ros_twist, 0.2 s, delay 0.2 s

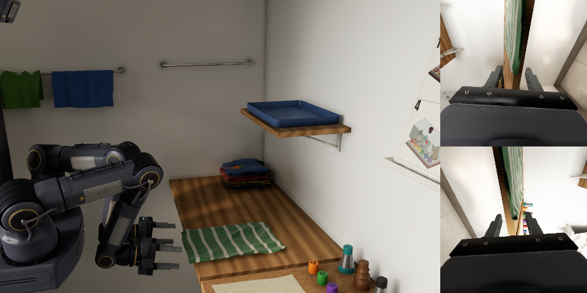R 474 -80 12, 98 -5 -17, 17 -1 99, 51. L 473 89 13, 98 5 -17, -17 0 -98, 51. Base. Camera 356 -1278 729, 21 94 -27, 98 -22 -1

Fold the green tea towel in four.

right_twist: {linear: {x: 0.069, y: 0.001, z: -0.012}, angular: {x: 0.00, y: 0.00, z: 0.00}}
right_gripper: {position: 0.049}
left_twist: {linear: {x: 0.070, y: 0.005, z: -0.011}, angular: {x: 0.00, y: 0.00, z: 0.00}}
left_gripper: {position: 0.048}
cmd_vel: {linear: {x: 0.000, y: 0.000}, angular: {z: 0.00}}
